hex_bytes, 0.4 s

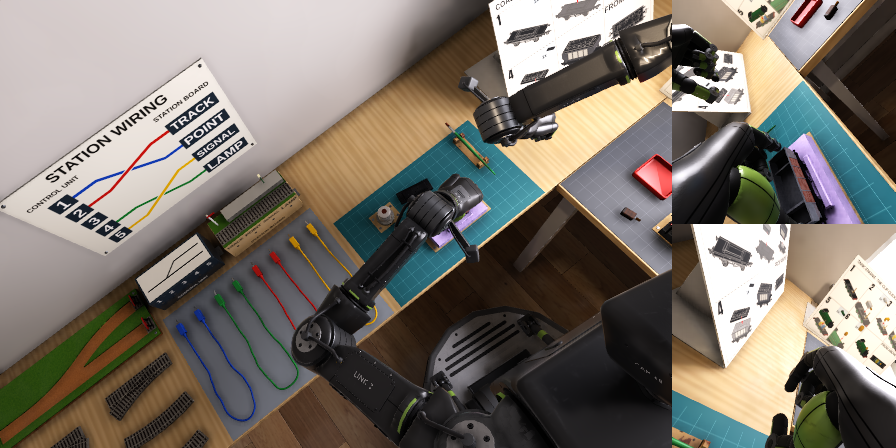R 245 930 506, 4 100 3, 84 -4 54, 14, tips 17 26 106, 17 68 108, 6 43 74, -10 40 66, -22 39 59. L 106 996 370, -12 98 14, -79 -2 -61, 69, tips 15 11 123, 15 -102 125, 7 -43 74, -10 -40 66, -22 -39 59. Base. Camera 1825, -15 93 33, 99 16 0

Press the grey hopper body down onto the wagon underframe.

800800800800800800DA48008008008008008008008008008008008008008008007F98017DA800800800469800800800800800800800800800800800800800800800800800800
